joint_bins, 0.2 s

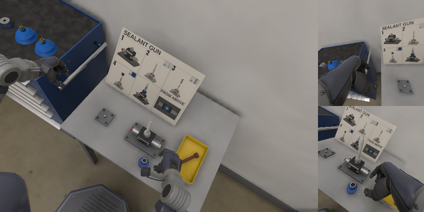R joints 10 -8 -5 122 21 -77 -5, 394 -136 127, 0 29 -96, 99 13 4, 21, tips 15 21 124, 16 72 125, 6 43 74, -10 40 66, -21 39 60. L joints 90 42 -69 121 45 -85 38, 434 328 240, 15 -32 -94, -91 -42 0, 21, tips 15 -22 124, 15 -73 125, 6 -43 74, -10 -40 66, -21 -39 59. Torso joints 710. Base. Camera 174 -118 959, 45 11 -88, 50 -85 15

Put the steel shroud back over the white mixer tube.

126 114 122 129 119 143 153 56 128 128 128 128 128 128 128 128 128 128 128 128 128 128 128 128 128 128 128 128 128 128 56 128 128 128 128 128 128 128 128 128 128 128 128 128 128 128 128 128 128 128
